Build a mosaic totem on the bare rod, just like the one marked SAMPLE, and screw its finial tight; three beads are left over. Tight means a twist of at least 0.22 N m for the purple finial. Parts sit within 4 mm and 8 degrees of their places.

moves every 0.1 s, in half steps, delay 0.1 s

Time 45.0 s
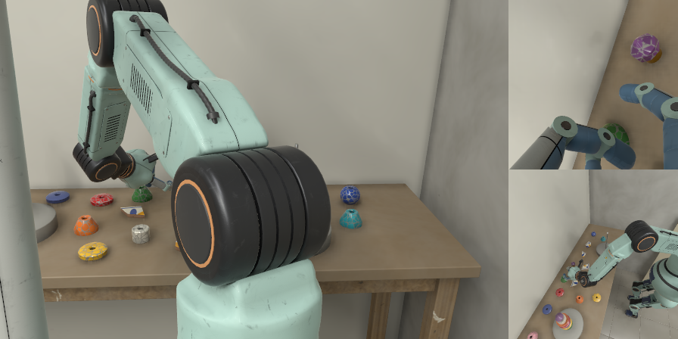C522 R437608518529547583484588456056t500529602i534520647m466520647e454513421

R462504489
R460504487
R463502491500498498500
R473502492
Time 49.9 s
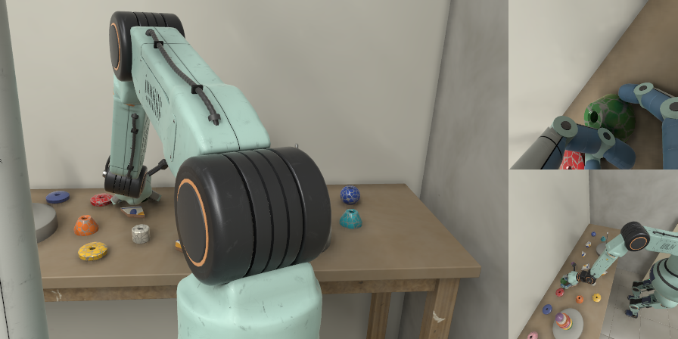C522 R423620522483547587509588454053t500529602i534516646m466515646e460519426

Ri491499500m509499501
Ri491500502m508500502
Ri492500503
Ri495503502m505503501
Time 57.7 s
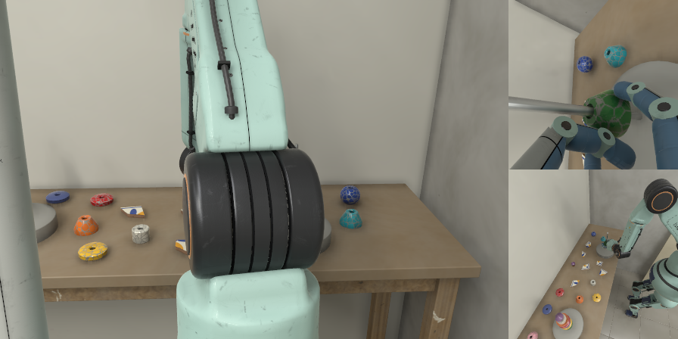C522 R523601471568542561465591476050t500529602i532515651m470516651e486491419

R500540498
R500522498
R500508498
hold
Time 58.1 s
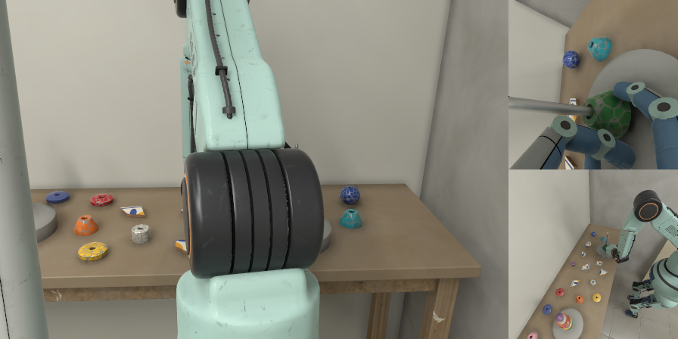C522 R523608471568542561465591476050t500529602i532515651m470516651e485496423

hold
hold
Ri506504500m494504500
Ri511506500m489506500
Ri512507500m488507500
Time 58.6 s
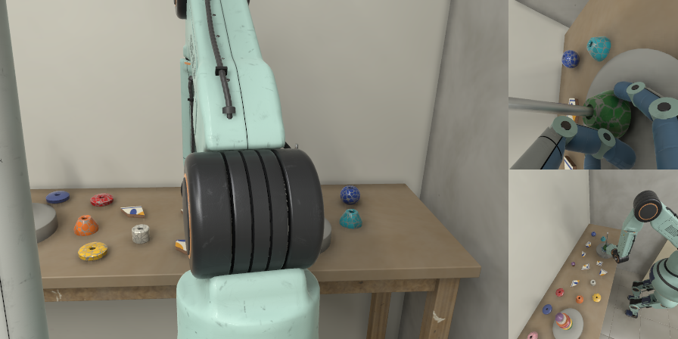C522 R523608471567542561465591476056t500529602i536517651m466519651e485496423

R500500500i507505498m493504498
Ri500502497m499501497
Ri497501498m501501498
Ri496500498m502500498
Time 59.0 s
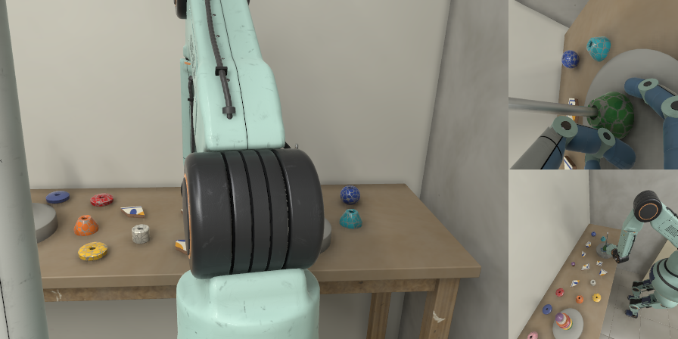C522 R523608471567542561465591476063t500529602i539521648m461522649e485496423

Rm503499498
Rm502499498
Ri499500499
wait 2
R477486483500502502500
R455472468503502505500
R434464465512504516500
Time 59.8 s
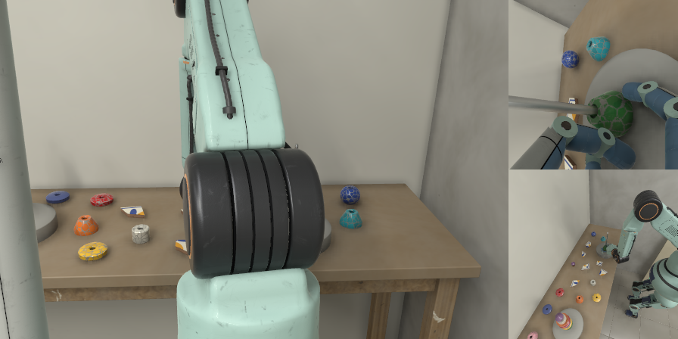C522 R519606468567543560463590477061t500529602i537521647m462521647e481493420

R423464471521510528500
R414468484531514544500
R406472496537518559500
R403476499538522565500
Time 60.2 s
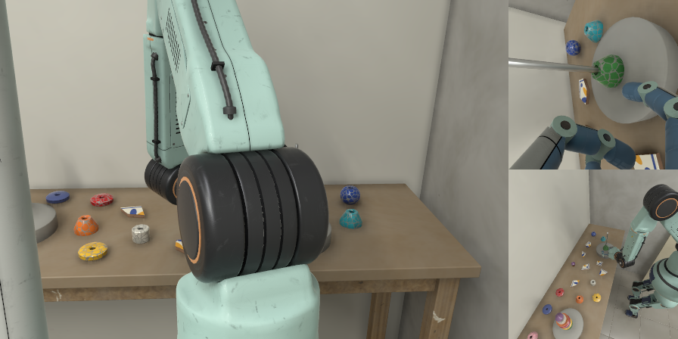C522 R501599463560548564440580497061t500529602i537521647m462521647e474483409

R401480498537524569500
R400484496532526570500
R397488492528526571500
R395494491524528572500
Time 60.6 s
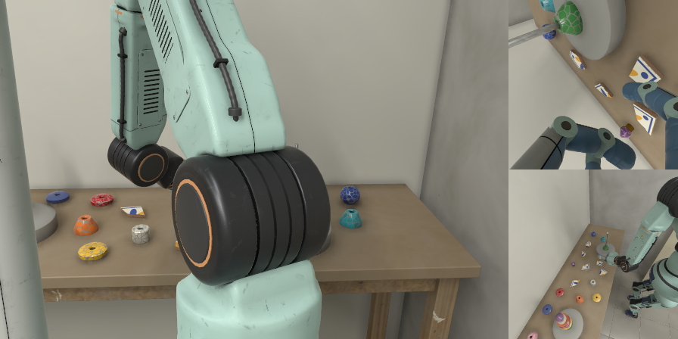C522 R479595462545557568411536528061t500529602i537521647m462521647e470477399

R396498486520532573500
R397504484516534572500
R397510482511534571500
R396516478507538572500
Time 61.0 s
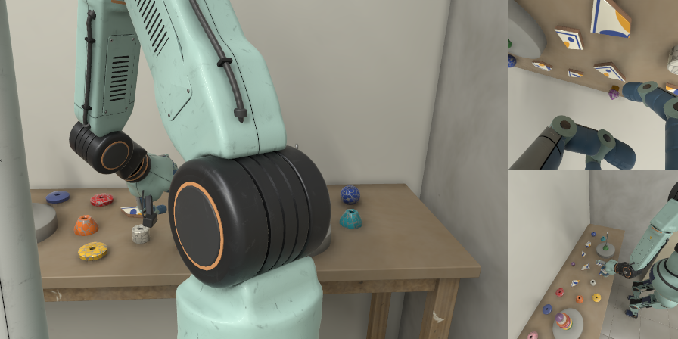C522 R455596459527567569417481552061t500529602i537521647m462521647e466475393

R397522476503540571500
R399528473498544568500
R402534470494546567500
R411538472490542560500
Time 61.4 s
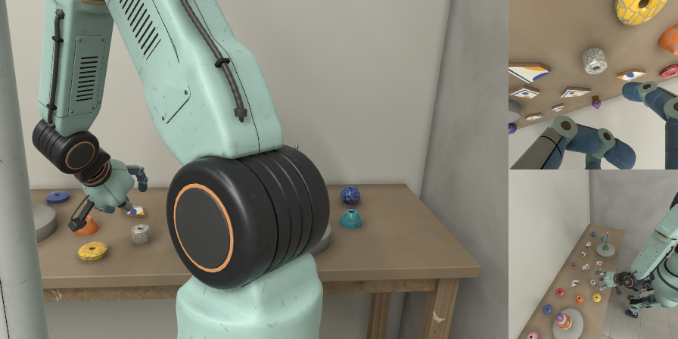C522 R432601453511576564458445572061t500529602i537521647m462521647e459477391

R424542475490538550500
R446542482493528537500
R471538491495516522500
R487524497
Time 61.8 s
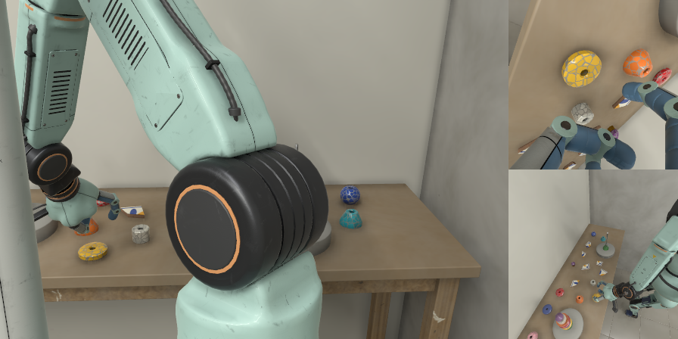C522 R417610448500581558496442581061t500529602i537521647m462521647e452483393

R496508499499502502500
hold
hold
Ri505503500m495503500
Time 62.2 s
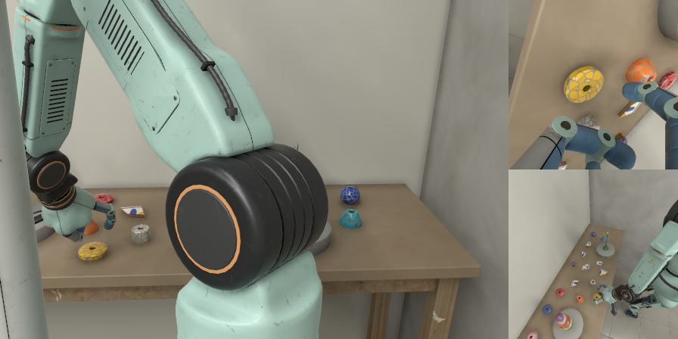C522 R416612447499582557500443582061t500529602i537521647m462521647e451483393

hold
hold
hold
hold
hold
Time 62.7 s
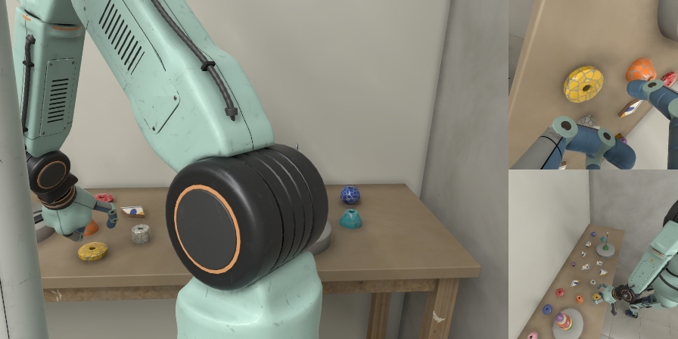C522 R416612448499582557500443582068t500529602i542524647m458524647e451483394

hold
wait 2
R500520500
R500538498500498500500
R500548498
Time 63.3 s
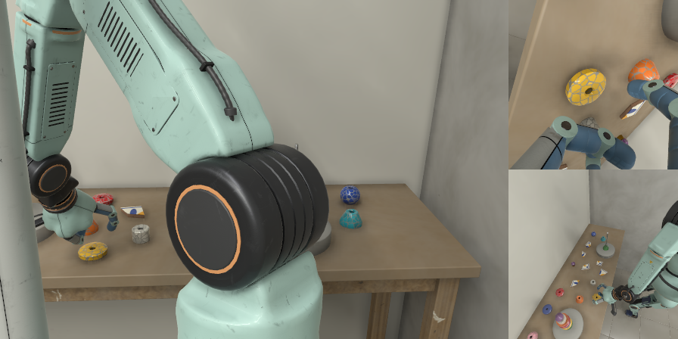C522 R416616447499582557499443582068t500529602i542524647m458524647e449486395

R500548498
R500540498
R500524498
R501512498
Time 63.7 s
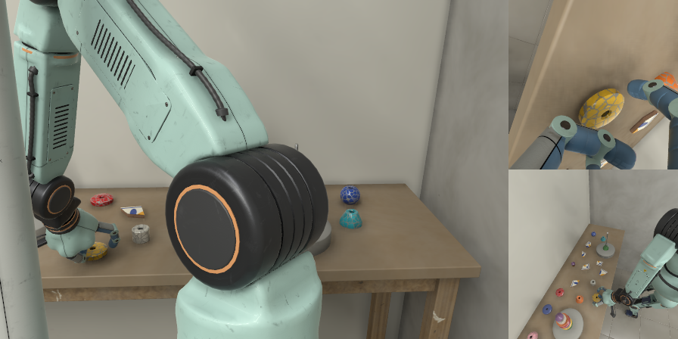C522 R416624447499582557499443582068t500529602i542524647m458524647e445492398

hold
R500500500
hold
Ri491495500m508496500
Ri494497502m507496502
Rm505497502
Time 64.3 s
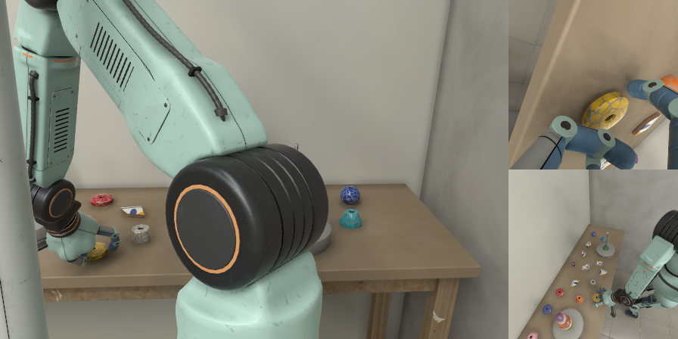C522 R416625447499582557499443582063t500529602i539522647m461523647e445493398

Ri495497502m505497502
Ri494497502m506497502
Ri493496501m507496501
Ri493496501m506497502
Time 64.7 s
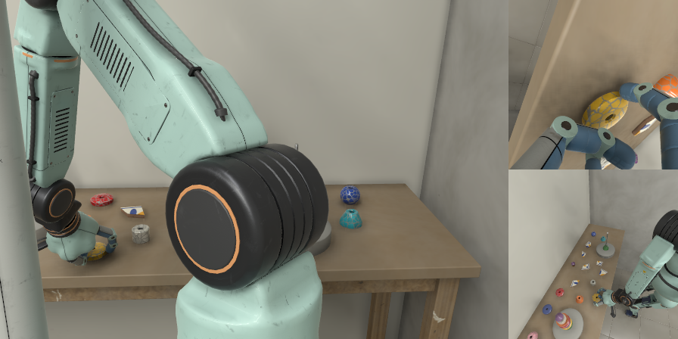C522 R416625447499582557499443582056t500529602i534519650m465520650e445493398

Ri492496501m508496501
Ri491496500
Ri491496499
Ri491497499m508497499
hold
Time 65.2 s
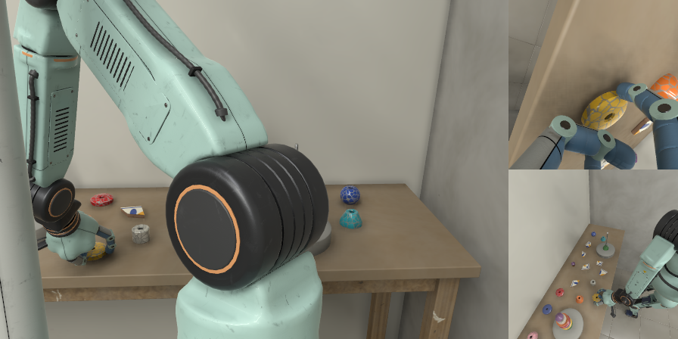C522 R416624447499582558499442582054t500529602i533518651m466519652e445492398

hold
R507474504500502500500
R517442510501506498500
R542424519505518497500
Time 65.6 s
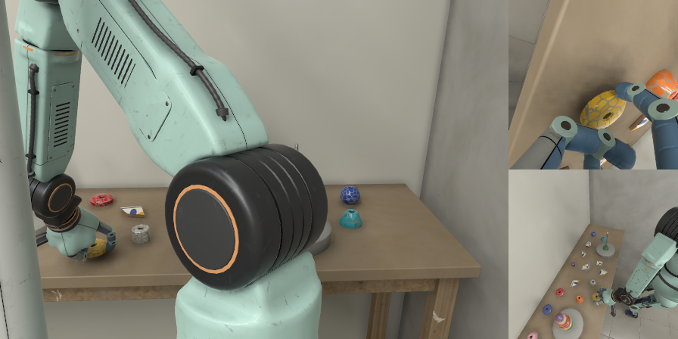C522 R418618448500581558500442581053t500529602i532516652m465517652e449488396

R570418526507528494500
R595420534506538492500
R612424538508546492500
R620426536508550492500
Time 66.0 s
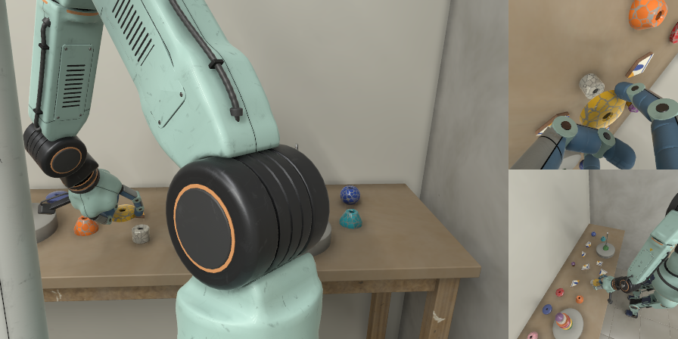C522 R438601455520578560519437576053t500529602i532516652m465517652e461477393

R621428532506552492500
R625428529504554493500
R626428527503556495500
R627428524501560498500
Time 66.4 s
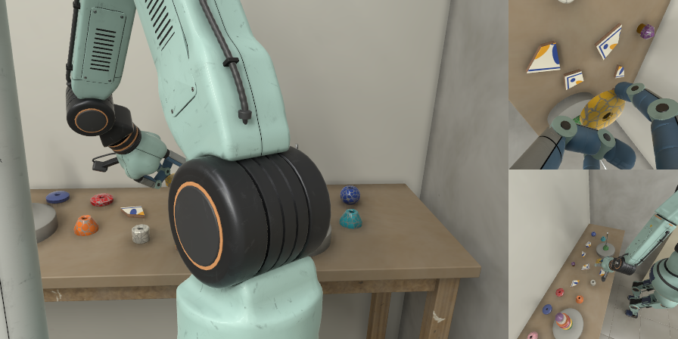C522 R466585461544575549544434561053t500529602i532516652m465517652e474470391

R628428520500562502500
R629428514499562504500
R628428510499564506500
R621434505500560510500
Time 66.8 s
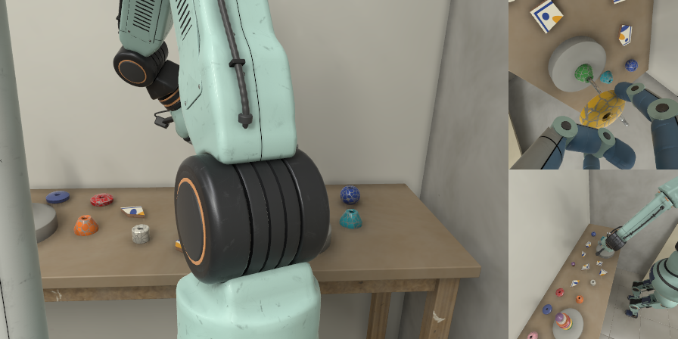C522 R495569463558578524570438534053t500529602i532516652m465517652e487465388

R610444502501554512500
R582464498500542508500
R551484498499528504500
R523496501500512502500
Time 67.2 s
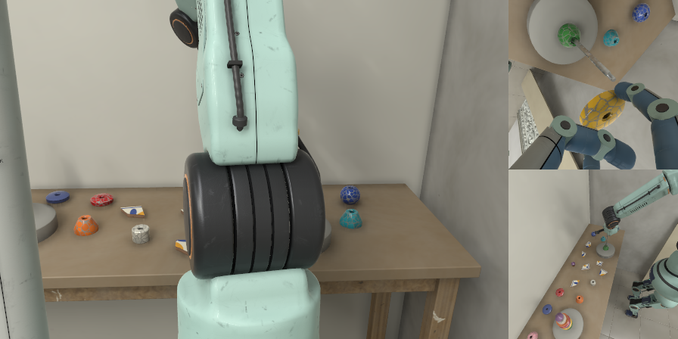C522 R513561462556583506582444510053t500529602i532516652m465517652e494464387

hold
hold
hold
R508508517500500498500
R514516534
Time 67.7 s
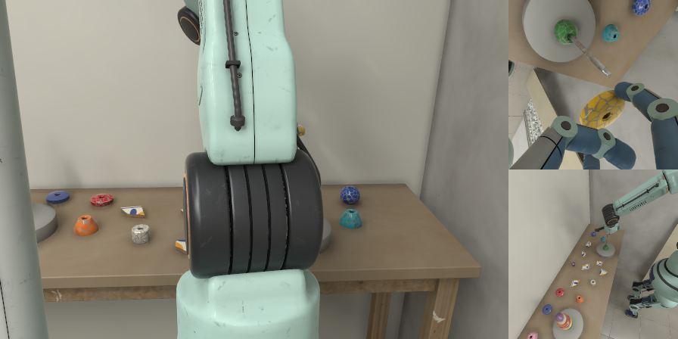C522 R514561463556583505582444509053t500529602i532516652m465517652e494465389

R516518539
R514516534
R509510518501500498500
R503502505
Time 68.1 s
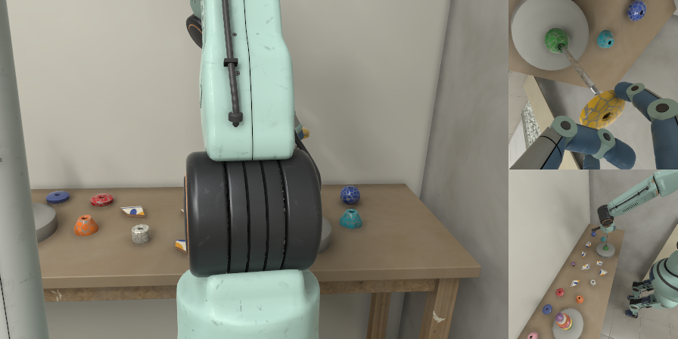C522 R518565471557582505582443509053t500529602i532516652m465517652e494468395

R500500498500500500500
hold
hold
R500508502
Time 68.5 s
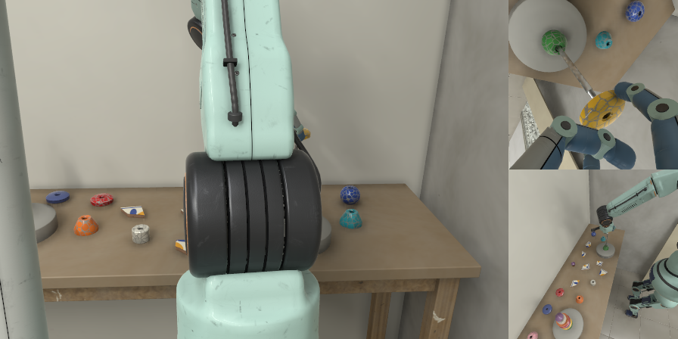C522 R518565471557582505582443509053t500529602i532516652m465517652e494468395

R500516502
R500520500500500502500
R500522500
R500528500
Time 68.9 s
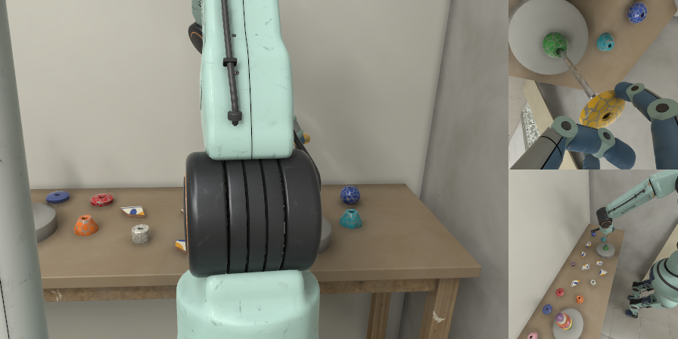C522 R518569471556583505582444509053t500529602i532516652m465517652e494469397

R500538500
R500554500
R500568500
R498576500
